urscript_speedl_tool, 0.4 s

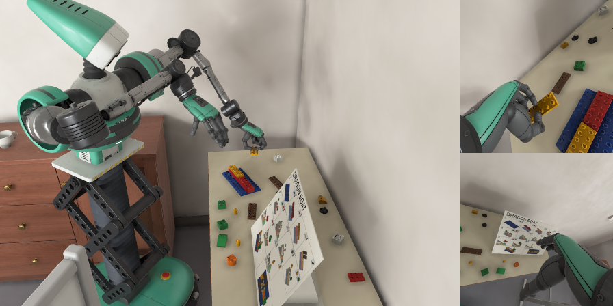R -77 564 1076, -1 100 -1, 87 0 -48, 96, tips 15 -12 123, 21 106 124, 4 106 125, -13 107 122, -28 104 102. L 90 861 1503, -1 100 0, -100 -1 3, 8, tips 17 -30 107, 19 -61 108, 6 -45 63, -10 -43 56, -22 -42 51. Base. Camera 1700, -1 50 87, 100 2 0

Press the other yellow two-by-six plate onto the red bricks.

speedl(in_tool([0.000, 0.000, 0.000, 0.00, 0.00, 0.00]), a=5) # right
rq_move(0) # right
set_thumb([0.000, 0.000, 0.000]) # right
set_index([0.000, 0.000, 0.000]) # right
set_middle([0.000, 0.000, 0.000]) # right
set_ring([0.000, 0.000, 0.000]) # right
set_little([0.000, 0.000, 0.000]) # right
speedl(in_tool([0.148, 0.053, 0.078, 0.00, 0.00, -0.67]), a=5) # left
rq_move(255) # left
set_thumb([0.000, 0.000, 0.000]) # left
set_index([0.000, 0.000, 0.000]) # left
set_middle([0.000, 0.000, 0.000]) # left
set_ring([0.000, 0.000, 0.000]) # left
set_little([0.000, 0.000, 0.000]) # left
set_base([0.000, 0.000, 0.000])
